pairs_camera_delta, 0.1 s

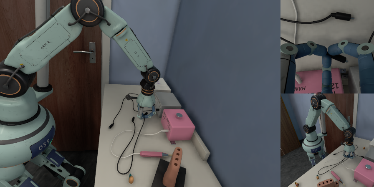R 16 127 838, -12 87 48, 49 -37 79, 5, tips 0 -9 132, 10 4 132, -10 5 132. Base. Camera 554, 12 -87 -47

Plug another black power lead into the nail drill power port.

position x=+5 y=+1 z=+1 rotation rx=-0.6 ry=+7.5 rz=+4.0 grip=-4 thumb thumb_x=+0 thumb_y=+2 thumb_z=-1 index index_x=-4 index_y=-1 index_z=-2 middle middle_x=+4 middle_y=-1 middle_z=-2 | base forward=+0 left=+0 turn_left=+0.0
